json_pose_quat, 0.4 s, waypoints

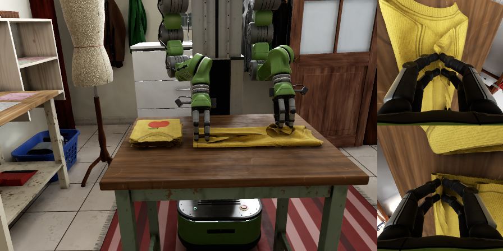R 517 -92 811, 47 0 -88, -88 0 -47, 0, tips 18 -5 148, 18 11 147, -18 9 147, -18 -7 148. L 457 207 828, 47 0 -88, 88 0 47, 0, tips 18 4 147, 18 -10 147, -18 -6 147, -18 9 147. Base. Camera 1450 -105 1182, -94 -3 -33, -2 100 -3
{"right": {"position": [0.517, -0.092, 0.811], "rotation": [0.169, -0.686, 0.687, -0.172], "gripper": 0.000, "thumb": [0.018, -0.005, 0.148], "index": [0.018, 0.011, 0.147], "middle": [-0.018, 0.009, 0.147], "ring": [-0.018, -0.007, 0.148]}, "left": {"position": [0.457, 0.207, 0.828], "rotation": [0.171, 0.684, 0.688, 0.172], "gripper": 0.000, "thumb": [0.018, 0.004, 0.147], "index": [0.018, -0.010, 0.147], "middle": [-0.018, -0.006, 0.147], "ring": [-0.018, 0.009, 0.147]}, "base": [0.000, 0.000, 0.000]}

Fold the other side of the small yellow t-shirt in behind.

{"right": {"position": [0.517, -0.092, 0.807], "rotation": [0.182, -0.683, 0.684, -0.181], "thumb": [0.018, 0.028, 0.125], "index": [0.018, -0.034, 0.115], "middle": [-0.018, -0.034, 0.115], "ring": [-0.018, 0.037, 0.113]}, "left": {"position": [0.455, 0.207, 0.816], "rotation": [0.181, 0.682, 0.685, 0.182], "thumb": [0.018, -0.027, 0.125], "index": [0.018, 0.034, 0.115], "middle": [-0.018, 0.038, 0.113], "ring": [-0.018, -0.034, 0.115]}, "base": [-0.001, 0.000, 0.000]}
